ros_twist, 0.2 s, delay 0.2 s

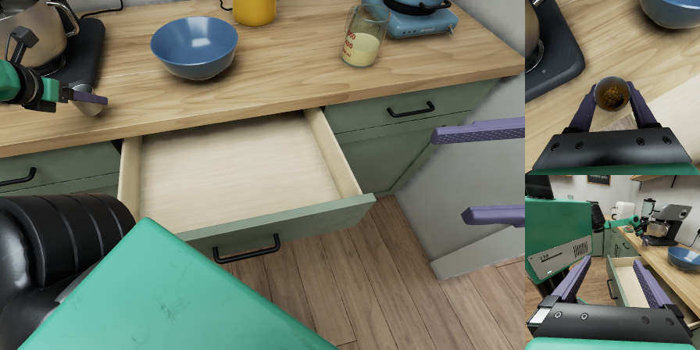R 329 -51 1158, -49 85 -18, 86 50 0, 80. L 293 627 958, 61 23 -75, 35 -94 0, 50. Camera 111 39 1365, 45 29 -84, 54 -84 0

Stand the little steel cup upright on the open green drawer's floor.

right_twist: {linear: {x: -0.002, y: -0.001, z: 0.001}, angular: {x: 0.00, y: 0.00, z: 0.00}}
right_gripper: {position: 0.080}
left_twist: {linear: {x: -0.038, y: -0.040, z: 0.118}, angular: {x: 0.00, y: 0.00, z: 0.00}}
left_gripper: {position: 0.040}
